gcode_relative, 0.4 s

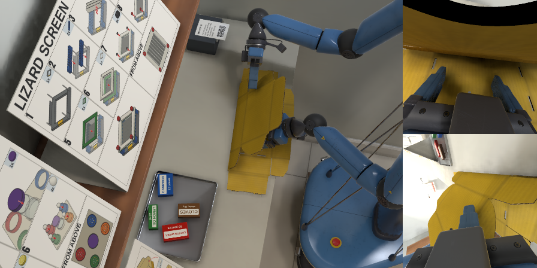R 529 -102 986, -10 86 -50, 7 -49 -87, 0. L 494 27 901, 83 -1 -55, -1 -100 0, 94. Base. Camera 428 880 2506, 13 -44 -89, -97 -23 -3

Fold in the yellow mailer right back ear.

T1 G91 G1 X60.0 Y-1.6 Z2.2 A0.0 B0.0 C0.0 S0.1
